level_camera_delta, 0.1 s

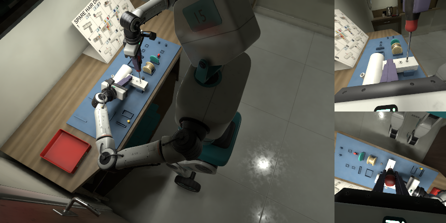R -142 862 674, 0 100 0, -25 0 -97, 29. L -208 1007 693, 41 44 80, 89 0 -46, 0. Base. Camera 1091, 0 90 44, 100 0 0

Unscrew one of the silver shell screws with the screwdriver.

R499500497499558499471 L500503499499500500500 B500500500
